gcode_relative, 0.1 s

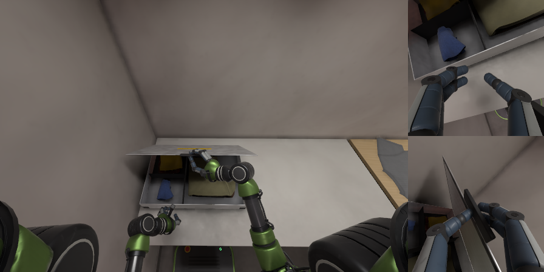R 462 53 407, 66 75 -5, 51 -39 76, 8, tips 0 -13 144, 12 11 145, -12 12 145. L 276 168 143, 51 0 -86, -40 -88 -24, 28, tips 0 23 145, 12 -22 147, -12 -22 147. Base. Head 0 52. Camera 105 0 1004, 62 0 -79, 0 -100 0

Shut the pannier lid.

T1 G91 G1 X-8.3 Y0.9 Z-7.6 A-0.5 B-1.3 C0.7 S0.0
T1 M100 (thumb) 0.0 1.3 0.0
T2 G91 G1 X0.0 Y0.0 Z0.0 A0.0 B0.0 C0.0 S28.1
